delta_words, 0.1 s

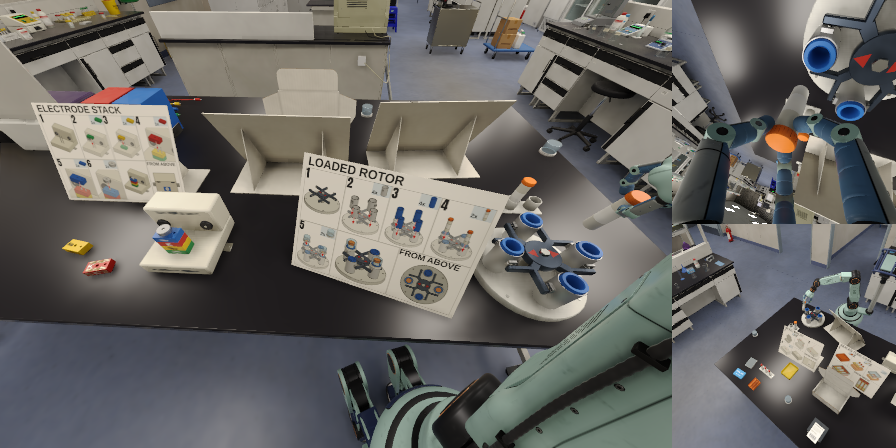R 604 319 323, 32 86 40, -89 12 45, 27, tips 0 -21 146, 17 10 145, -20 13 146. Base. Head -17 50. Camera 553, 0 77 64, 100 0 0

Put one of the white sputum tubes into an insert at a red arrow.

R left 9 up 1 near 41 tipaway 1 cw 2 tipleft 2 close 15t500516493i483490491m519486489 B500500500
